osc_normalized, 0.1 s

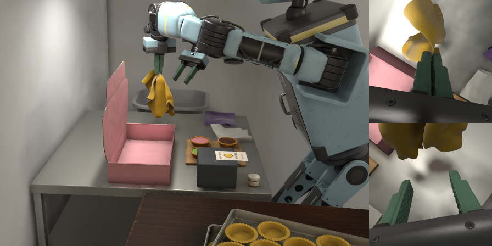R 482 -141 173, 49 53 -69, 75 -67 1, 50. L 566 -52 224, 4 -9 -99, -92 -38 0, 2. Base. Camera 460 1450 580, 0 -94 -35, -100 -1 3

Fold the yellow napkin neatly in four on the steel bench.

[0.001, 0.024, -0.008, 0.029, -0.030, -0.057, 0.09, 0.000, 0.000, 0.000, 0.000, 0.000, 0.000, 0.99, 0.000, 0.000, 0.000]
